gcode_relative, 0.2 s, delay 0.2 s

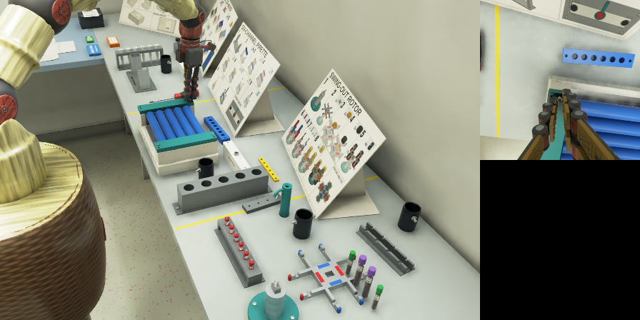R 574 543 129, -7 -2 -100, 21 -98 1, 8. Base. Camera 205 -851 886, 31 75 -59, 93 -36 3

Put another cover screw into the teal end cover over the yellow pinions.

G91 G1 X0.1 Y0.0 Z-3.0 A0.3 B-1.4 C0.0 S5.4
